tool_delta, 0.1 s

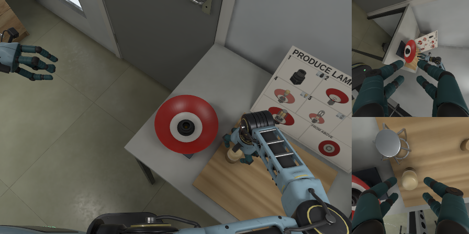R 206 857 254, 0 100 0, 65 0 -76, 52, tips 19 -34 131, 19 34 131, -19 34 131, -19 -34 131. L -368 646 436, 86 51 -3, 51 -86 0, 26, tips 18 21 131, 19 -21 131, -19 -21 131, -19 21 131. Base. Camera 981, 0 92 40, 100 1 0

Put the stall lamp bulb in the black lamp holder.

R499496529499501500501i500501500m500501500r500499500 L500500500500500500499t500500500i500501500m500500500r500500500 B500500500
